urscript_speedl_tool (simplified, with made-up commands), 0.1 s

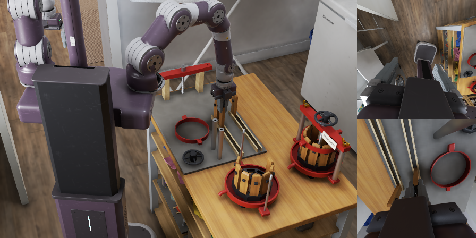R 193 1284 1609, 1 100 0, -93 1 -36, 11. L -496 1023 1693, 0 100 0, 100 0 -8, 94. Base. Camera 1408, 0 64 77, 100 -1 0

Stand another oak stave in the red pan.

right: speedl(in_tool([0.000, -0.002, -0.059, 0.00, 0.00, 0.00]), a=5)
right: rq_move(255)
left: speedl(in_tool([0.000, 0.000, 0.000, 0.00, 0.00, 0.00]), a=5)
left: rq_move(0)
set_base([0.000, 0.000, 0.00])
